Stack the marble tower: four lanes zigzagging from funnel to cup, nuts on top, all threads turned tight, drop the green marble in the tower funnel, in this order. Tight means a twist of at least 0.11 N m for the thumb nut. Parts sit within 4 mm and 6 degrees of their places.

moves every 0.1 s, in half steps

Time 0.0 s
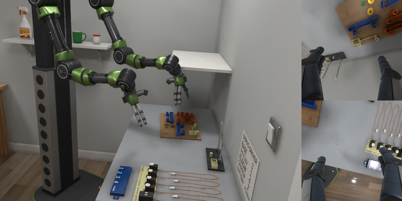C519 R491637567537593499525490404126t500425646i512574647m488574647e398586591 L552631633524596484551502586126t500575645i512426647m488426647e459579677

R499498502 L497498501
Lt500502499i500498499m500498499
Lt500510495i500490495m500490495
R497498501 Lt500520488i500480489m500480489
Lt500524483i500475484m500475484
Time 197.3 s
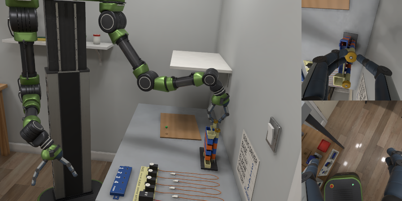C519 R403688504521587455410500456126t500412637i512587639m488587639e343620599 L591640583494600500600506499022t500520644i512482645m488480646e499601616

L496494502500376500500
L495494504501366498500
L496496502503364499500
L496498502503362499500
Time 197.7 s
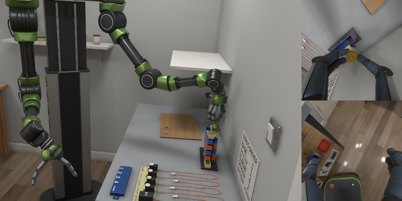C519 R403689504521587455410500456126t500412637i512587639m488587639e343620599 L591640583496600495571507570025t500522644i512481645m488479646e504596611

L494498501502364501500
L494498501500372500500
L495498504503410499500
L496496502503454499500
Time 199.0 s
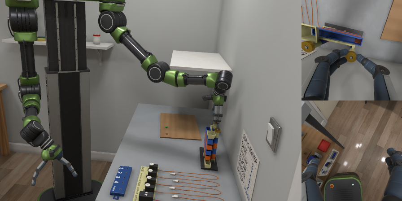C519 R403688504522587455410500456126t500412637i512587639m488587639e343620600 L591640583500600493501507600019t500518645i512483647m488482647e512586607

L500498500500596500500t500489495i500507497m500508496
L500496500498628499500t500486495i500509497m500510497
L500496500499640497500t500485494i500510496m500511496
L499496497499642497500t500483493i500512496m500513496
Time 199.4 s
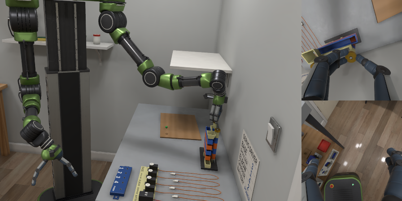C519 R403688504521587455410500456126t500412637i512587639m488587639e343620600 L591641583495600494563508577017t500518644i512484646m488483646e505594610

L499496497499642497500t500482493i500513496m500514495
L499496497499642497500i500512496
L499496497498634496500
L498496499498594496500
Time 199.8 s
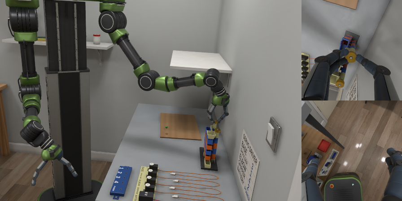C519 R403688504521587455410500456126t500412637i512587639m488587639e343620599 L592641583492600500600508503016t500517644i512484646m488483646e500600616

L498496499498548496500
Lt500485494i500510496m500512496
L497496501498504499500t500488496i500508497m500510497
Li500509496
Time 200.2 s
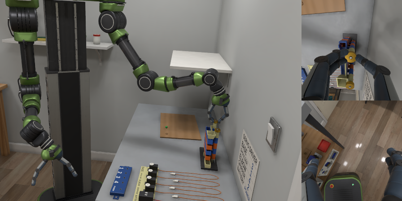C519 R403688504521587455410500456126t500412637i512587639m488587639e343620599 L592641583494600501598506482017t500517644i512484646m488483646e499602617

L497496501t500486494i500511496m500512495
Lt500491497i500507498m500508497
L497496501500496500500t500497499i500502499m500503499
L497496501500492500500t500501500i500499500m500499500
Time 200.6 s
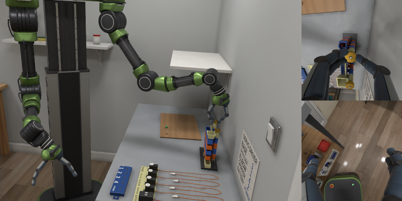C519 R403688504521587455410500456126t500412637i512587639m488587639e343620599 L592640583494600501598506483018t500518645i512483646m488482646e499602617

L497496501500486500500t500502500i500498500m500498500
L497496501500474500500t500503500i500497500m500497500
L496496502500440500500t500504500i500496500m500496500
L496496502500402500500
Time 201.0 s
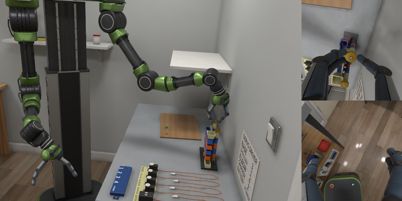C519 R403688504521587455410500456126t500412637i512587639m488587639e343620599 L591640583493600499600507507026t500522645i512480646m488479647e500601616

L496494502500376500500t500502500i500497500
L496494502500366500500t500501500
L496496502502364501500t500501500i500498500
L496498502502362501500
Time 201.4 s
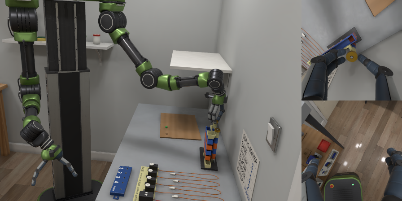C519 R403689504521587455410500456126t500412637i512587639m488587639e343620599 L591640583495600493564508577029t500523645i512477646m488477647e504596611

L496498502503362499500t500501500
L496498502503372499500
L496498502503410499500
L496496502502454501500
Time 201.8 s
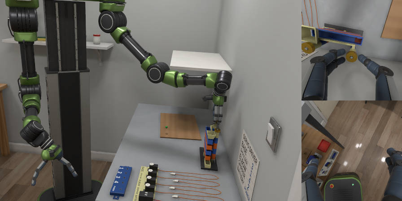C519 R403688504521587455410500456126t500412637i512587639m488587639e343620600 L591640583501600493500507600030t500524645i512477646m488477647e512586607

L496496502m500499500
hold
hold
L497498501500504500500t500497500i500504500m500504500
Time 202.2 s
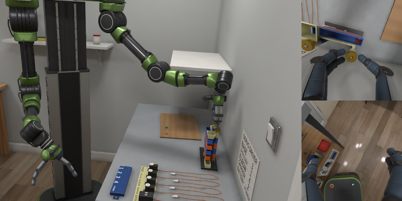C519 R403688504521587455410500456126t500412637i512587639m488587639e343620600 L591640583500600493497507600031t500524645i512477646m488476647e513585607

L497498501500508500500t500489500i500511500m500512500
L497498501500508500500i500511500m500512500
L497498501500514500500t500499500i500501500m500502500
L497498501500552500500t500493496i500504497m500504497
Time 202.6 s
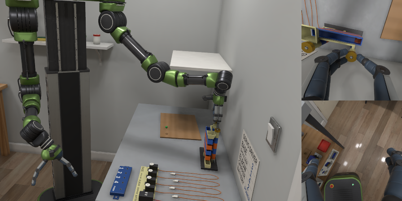C519 R403688504521587455410500456126t500412637i512587639m488587639e343620600 L591640583500600493505507600021t500520646i512482647m488483647e513586607

L497500501500596500500t500486493i500510495m500509495
L500498500500628500500t500482492i500513495m500511495
L498496499498638499500t500484493i500511496
L498496499499642497500t500483493i500512496m500512496
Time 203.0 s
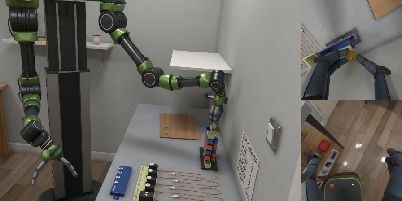C519 R403688504521587455410500456126t500412637i512587639m488587639e343620600 L591641583494600495571508570017t500518644i512484645m488484646e506594610

L498496499499642497500
L498496499499642497500
L498496499498634496500
L498496499498594496500
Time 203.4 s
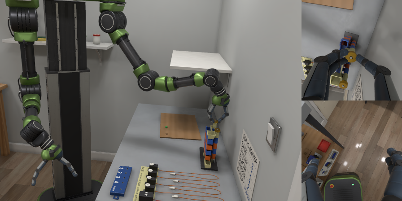C519 R403688504521587455410500456126t500412637i512587639m488587639e343620600 L591641583492600501600508502017t500518644i512484646m488484646e500601616

L498496499497548498500
L497496501498516499500
hold
L497496501
Lt500488496i500509497m500509497
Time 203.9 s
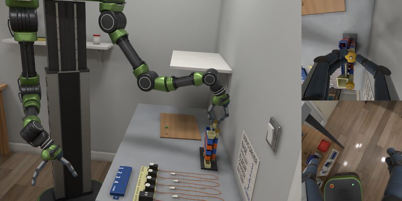C519 R403688504521587455410500456126t500412637i512587639m488587639e343620599 L592641583494600501598507481017t500518644i512484646m488484646e499602617

L497496501500496500500t500496499i500503499m500503499
L497496501500492500500t500501500i500499500m500499500
L497496501500488500500t500502500i500498500m500498500
L497496501498476499500t500503500i500497500m500497500
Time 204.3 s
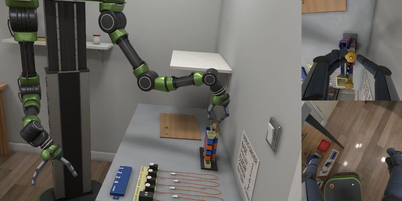C519 R403688504521587455410500456126t500412637i512587639m488587639e343620599 L592641583493600501599507485021t500520645i512482646m488482646e499601617

L496496502500440500500i500497500m500497500
L496494502500402500500t500502500
L496494502500376500500
L495494504503366499500
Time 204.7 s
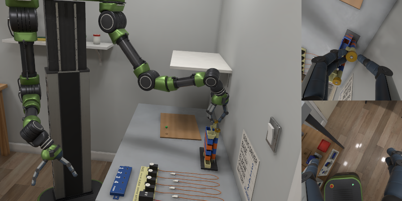C519 R403688504521587455410500456126t500412637i512587639m488587639e343620599 L591640583493600497594508534026t500522645i512479646m488479646e501599614

L496496502503364499500i500499500m500498500
L496498502503362499500t500501500i500498500
L496500502503362499500m500498500
L494498501503370499500
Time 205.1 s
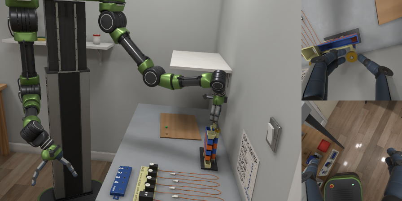C519 R403688504521587455410500456126t500412637i512587639m488587639e343620600 L591640583497600493537507593028t500523645i512478646m488478646e508591608

L496496502503410499500t500501500
L496496502t500501501
L496496502500486500500
L496498502
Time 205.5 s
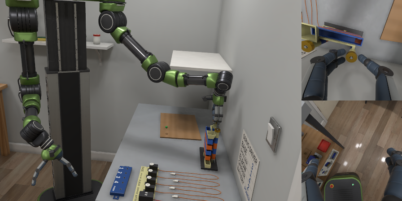C519 R403688504521587455410500456126t500412637i512587639m488587639e343620600 L591640583500600494498506600030t500524645i512477646m488477647e513585606

hold
Lt500496500i500503500m500504500
L499498502500504500500t500488500i500511500m500512500
hold
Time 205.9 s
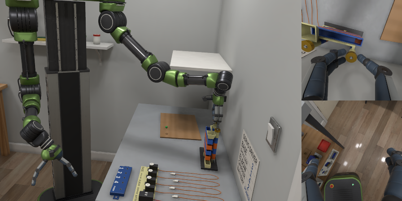C519 R403688504521587455410500456126t500412637i512587639m488587639e343620600 L591640583500600494498506600024t500521646i512480646m488480647e513585607

L497498501500506500500t500499499i500499500m500500499
L498498499500514500500t500493496i500502498m500504497
L498500499497552501500t500485492i500508495m500510494
L500498500497596501500t500482492i500512495m500513495
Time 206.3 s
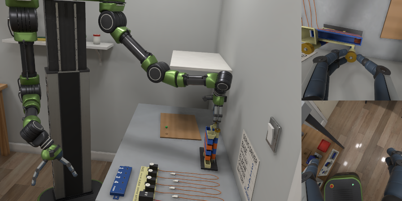C519 R403688504521587455410500456126t500412637i512587639m488587639e343620600 L591641583499600494510507599019t500519645i512482646m488483646e512587607

L498496499498628499500m500511496
L498496499499640497500t500483493i500513496m500512496
L499496497499642497500
L499496497499642497500i500512496
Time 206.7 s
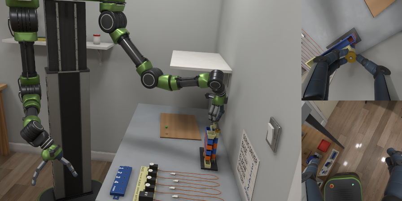C519 R403688504521587455410500456126t500412637i512587639m488587639e343620600 L591641583494600495578508562018t500518644i512483645m488483645e504596611

L498496499499642497500
L498496499498636496500
L498494499498596496500
hold
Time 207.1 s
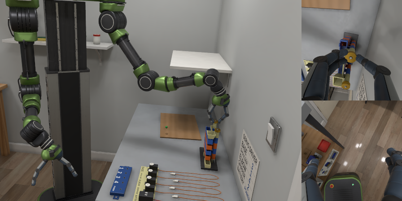C519 R403688504521587455410500456126t500412637i512587639m488587639e343620599 L592641583493600501599507488018t500518644i512483646m488483646e500601617

hold
hold
hold
hold
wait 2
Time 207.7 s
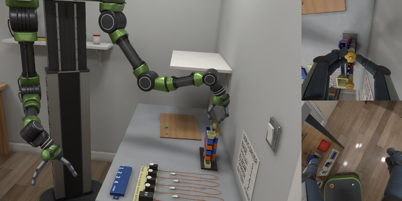C519 R403688504521587455410500456126t500412637i512587639m488587639e343620599 L592641583493600501598507482018t500517644i512483646m488483646e499602617

L497494501
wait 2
L497494501500496500500t500491497i500507498m500507498
L497494501500492500500t500501500i500501500m500501500
L497494501500486500500t500502500i500499500m500499500
L497494501500474500500t500503500i500498500m500497500
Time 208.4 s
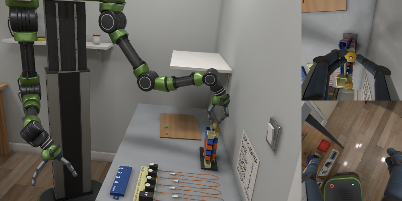C519 R403688504521587455410500456126t500412637i512587639m488587639e343620600 L592641583493600500599507486021t500520645i512481646m488482646e499601617

L496494502500440500500t500502500i500497500m500497500
L496494502500402500500
L496494502500376500500
L496494502503366499500
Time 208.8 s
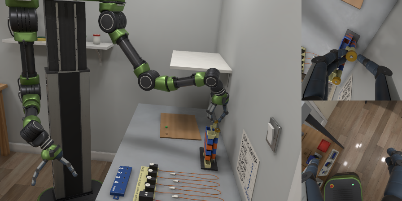C519 R403688504521587455410500456126t500412637i512587639m488587639e343620599 L591640583493600496593508535026t500521645i512479646m488479646e501599614

L496496502503364499500t500502500i500499500m500499500
L496500502503364499500m500498500
L494500501502364501500t500502500
L494500501502372501500i500499500
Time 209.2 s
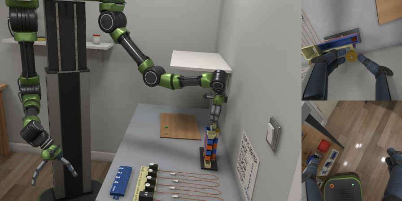C519 R403689504521587455410500456126t500412637i512587639m488587639e343620600 L591640583498600493536508593029t500523645i512478646m488478646e508591608

L495498504503410499500
Li500499500m500499500
hold
hold
